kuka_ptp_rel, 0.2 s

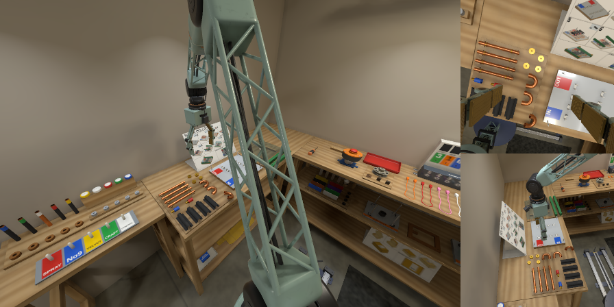R joints 24 32 95 0 53 -30, 744 -317 282, 0 0 -100, 11 -99 0, 145. Torso joints 158. Base. Camera 43 146 759, 60 -60 -53, -71 -71 0

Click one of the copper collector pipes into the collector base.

PTP_REL {A1 -2.35, A2 1.32, A3 1.05, A4 0.00, A5 -2.31, A6 -9.04}
GRIP(104.9)
